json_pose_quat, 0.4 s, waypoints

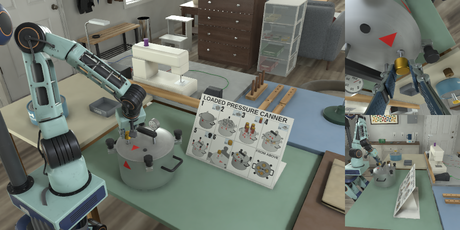R 307 -37 987, 28 46 -84, -87 50 -1, 29. Base. Camera -410 -775 1692, 69 49 -53, 56 -83 -4
{"arm": {"position": [0.307, -0.037, 0.987], "rotation": [0.245, -0.483, 0.830, 0.136], "gripper": 0.029}, "base": [0.000, 0.000, 0.000]}

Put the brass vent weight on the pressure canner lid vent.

{"arm": {"position": [0.304, -0.037, 0.978], "gripper": 0.018}}
